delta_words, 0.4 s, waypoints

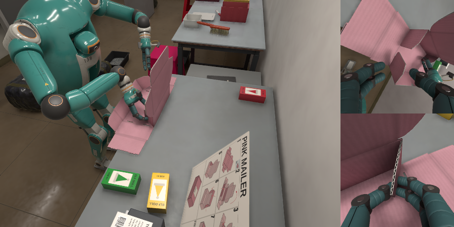R -139 702 685, 48 77 -43, -65 -2 -76, 0, tips 0 -10 144, 12 6 144, -12 3 144. L -143 616 988, 7 76 -65, 24 -64 -73, 45, tips 0 32 146, 12 -31 146, -12 -30 147. Base. Camera 726, -2 70 71, 100 3 0

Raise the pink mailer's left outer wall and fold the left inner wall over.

R down 18 near 3 tipleft 2 open 1t500523487i500483494m500485492 L left 6 down 70 away 62 tipnear 1 ccw 14 tipleft 8 open 5t500503499i500498500m500497500 B500500500
